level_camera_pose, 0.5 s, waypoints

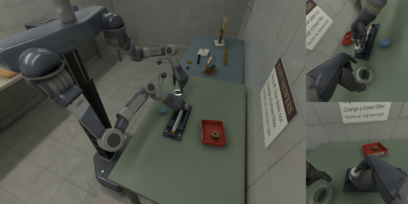R 124 633 644, 41 76 50, 78 -1 -62, 10, tips 14 28 124, 16 61 125, 6 44 74, -10 40 66, -21 39 60. L 122 629 776, 0 100 0, -41 0 91, 51, tips 15 -2 124, 15 -92 126, 7 -44 74, -10 -41 66, -22 -39 59. Base. Camera 702, -4 69 72, 100 6 0
R531658411541576550578499438010t500500500i500500500m500500500r500500500l500500500 L531657444500600500459500591051t500500500i500500500m500500500r500500500l500500500 B500500500

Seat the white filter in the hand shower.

R531653411541577550578499437010t501501500i499504500l500500499 Ll501500499
